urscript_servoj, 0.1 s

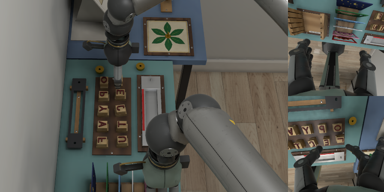R joints 119 54 -135 88 -71 14 -147, 546 -458 92, 0 -5 -100, -6 -100 5, 62, tips 0 -47 145, 23 103 129, 0 34 146, -23 103 129. L joints 131 4 -114 96 -65 39 -88, 485 -28 251, 0 0 -100, 0 -100 0, 126, tips 0 76 145, 23 -74 147, 0 -74 147, -23 -74 147. Torso joints 709. Base. Camera 597 361 1214, -9 -54 -84, -99 9 5
servoj([2.0728, 0.9444, -2.3593, 1.5324, -1.2351, 0.2491, -2.5608]) # right
rq_move(129) # right
set_thumb([0.000, -0.047, 0.145]) # right
set_index([0.023, 0.103, 0.129]) # right
set_middle([0.000, 0.034, 0.146]) # right
set_ring([-0.023, 0.103, 0.129]) # right
servoj([2.2901, 0.0731, -1.9897, 1.6771, -1.1337, 0.6743, -1.5400]) # left
rq_move(0) # left
set_thumb([0.000, 0.076, 0.145]) # left
set_index([0.023, -0.074, 0.147]) # left
set_middle([0.000, -0.074, 0.147]) # left
set_ring([-0.023, -0.074, 0.147]) # left
set_torso([0.709])
set_base([0.000, 0.000, 0.0000])

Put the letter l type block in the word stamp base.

rq_move(161) # right
set_thumb([0.000, -0.038, 0.145]) # right
set_index([0.023, 0.102, 0.129]) # right
set_middle([0.000, 0.026, 0.146]) # right
set_ring([-0.023, 0.102, 0.129]) # right
